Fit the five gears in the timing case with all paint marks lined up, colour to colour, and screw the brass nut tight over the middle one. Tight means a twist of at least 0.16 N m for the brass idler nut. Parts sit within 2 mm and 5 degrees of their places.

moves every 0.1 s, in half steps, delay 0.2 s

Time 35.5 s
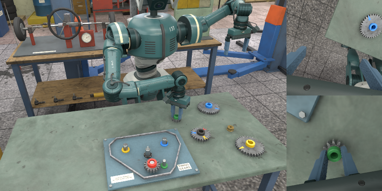C531 R539678485501600501416500555027e465627468 L619614543500600499408500462110e632570617

R492414468501512502500
R482432431500512500500
R474466399500512500500
R469490381500512500500
R470496378498512501500
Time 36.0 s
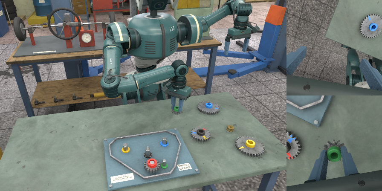C531 R537661478501600500421500561027e464620465 L619614543500600499408500462110e632570617

R469498381498512501500
R470498378498512501500
R467500377498514501500
R468500379498512501500
R470500378497512499500
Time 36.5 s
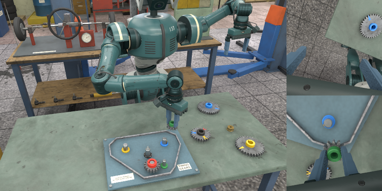C531 R528660446500600501428499569027e456615464 L619614543500600499408500462110e632570617

R473500383497512499500
R474506399498512501500
R481516420498512501500
R489524449498510501500
R496524475
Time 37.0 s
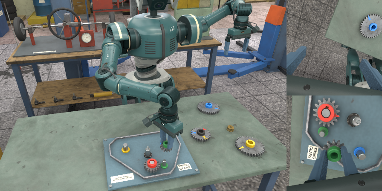C531 R519661413500600501437499578027e465610463 L619614543500600499408500462110e632570617

R501516493498502501500
hold
R500500500
hold
hold
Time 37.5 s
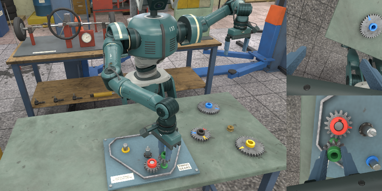C531 R518665408499600500440499580027e467610463 L619614543500600499408500462110e632570617

R500502500
R500504500
R500506500
R500508500
R500510500
R500510500
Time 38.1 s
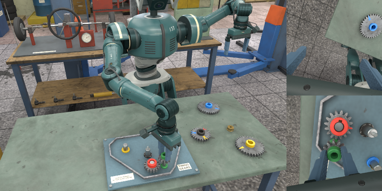C531 R518666408499600500440499580027e468611463 L619614543500600499408500462110e632570617

R500510500
R500510500
R500510500
R500510500
R500510500
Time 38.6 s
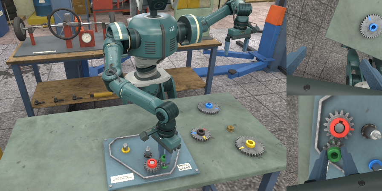C531 R518669408499600500440499580027e468612464 L619614543500600499408500462110e632570617

R500508500
R500510500
R500510500
R500510500
R500508500
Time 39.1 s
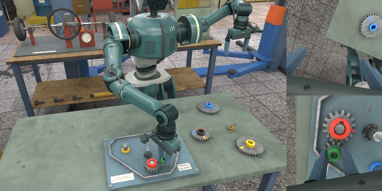C531 R518672408499600500440499580027e468613464 L619614543500600499408500462110e632570617

hold
R500504500
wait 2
R500502500500502500512
R500494500500502500529
R500460500
R500422500
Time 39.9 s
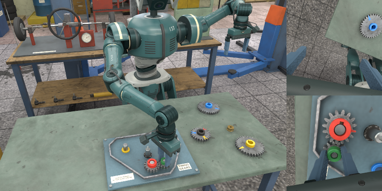C531 R518673408500600500441500581030e469614464 L619614543500600499408500462110e632570617

R500418500
R498438501
R500468500
R500488500
hold
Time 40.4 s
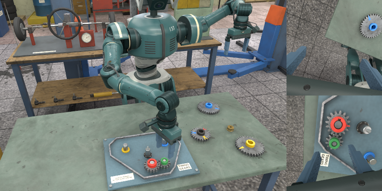C531 R518657408500600500441500581056e467606463 L619614543500600499408500462110e632570617

hold
hold
B499496494
B499490483
R497500499499500498500 B500482471
B500476461
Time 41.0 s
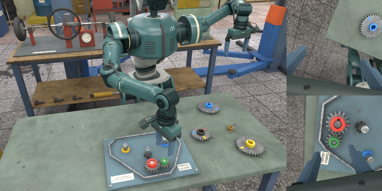C531 R517657408499600500441500581056e466606463 L619614542500600499407500462110e631570616

B500471453
B499468448
B499467446
B499467447
B499469451
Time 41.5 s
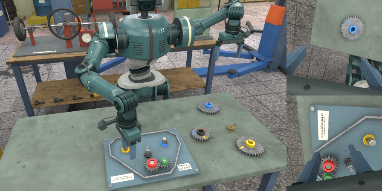C531 R480657404500600500454500589056e437606466 L601614522500600499403500476110e624570593

B499473457
B500479466
B500487478
B500494489
hold
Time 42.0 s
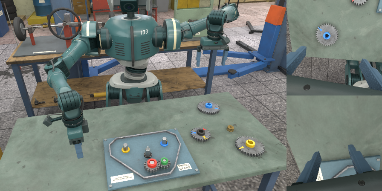C531 R435657407501600500471501596056e403606476 L574614502500600499400500494110e610570566

hold
hold
hold
hold
hold
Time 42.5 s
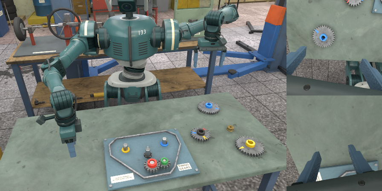C531 R433657408500600500472500596056e402606476 L573614501500600499400500495110e610570566

R470500516 L505518504500482500460
R436500533 L509540509500458500460
R406500549 L514566513500434500460e492492529
R396500557 L520586517500416500460e484476533
R414502547 L524600519500408500466e483470527
R441502533 L525606521500404500500
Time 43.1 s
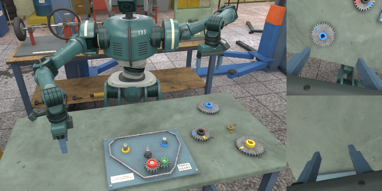C531 R421657414500600499472501596056e389608482 L575622502500600499406500467089e609570569

R472500515 L527608522500404500500
L527606522502404499500
L521592518502404499500
L516574514499410498500
L513552511499428498500
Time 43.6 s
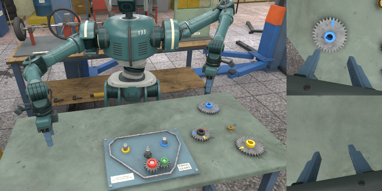C531 R407657422500600499472501596056e376609490 L582650507500600500465500406055e607565571

L508532507500454500500
L504516503500478500500
hold
hold
L498500501500500500500
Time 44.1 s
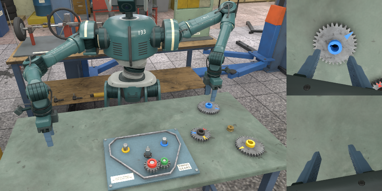C531 R408657422500600500472500596056e376609490 L585663509500600500519500402055e609567568

L500500500
L500502500500498500500
L502510499500488500500
L502522499500478500500
L502534499500474500500
L502540499500476500500
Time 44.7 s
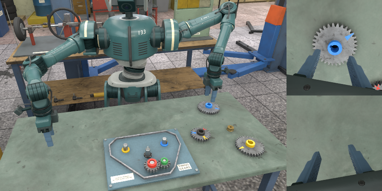C531 R407657422500600500472500596056e376609490 L585666509500600500527500404055e609569567

L500542500500484500500
L500536500
L500526500
L500516500500502500460
L500508500500500500460
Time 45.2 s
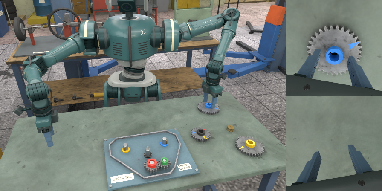C531 R408657422500600500472500596056e376609490 L586675509500600500539500408055e612574563

L500504500500500500460
L500502500500500500460
L500500500500500500462
hold
hold
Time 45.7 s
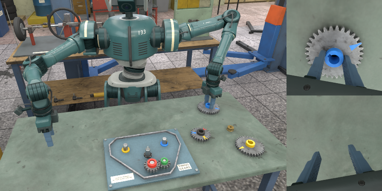C531 R407657422500600500472500596056e376609490 L586677509500600500539500408035e612576563

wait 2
L500480500500512500500
L499456498500526500500
L489422483499542498500
L473402469499552498500
L455426449498552501500
L441466434498548501500
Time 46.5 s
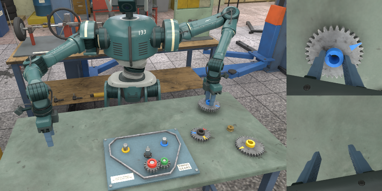C531 R408657422500600500472500596056e376609490 L584666507500600500517500401035e610571565

L438492429500544500500
L442494433498540501500
L446494440498534501500e487660428
L444492441498536501500e470622416
L432492425498544501500e455598393
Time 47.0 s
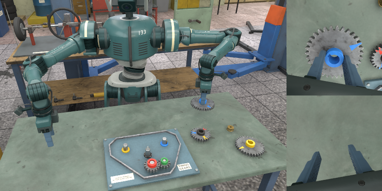C531 R408657421500600500472500596056e376609490 L571660493500600501478501402035e615602553

L418494412498554501500e446562375
L411494402498560501500e446518370
L410492405498560501500e447484377
L412492406498558501500e442470386
L415492407498558501500e434480399
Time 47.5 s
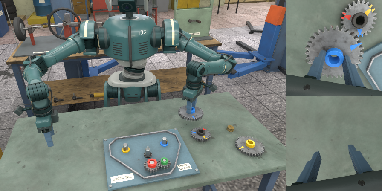C531 R408657421500600500472500596056e376609490 L552660473500600501439500421035e602624525

L414492405498558501500e420490407
L412494406498558501500e413492415
L425498417498558501500
L439504435498558501500
L463510459498544501500
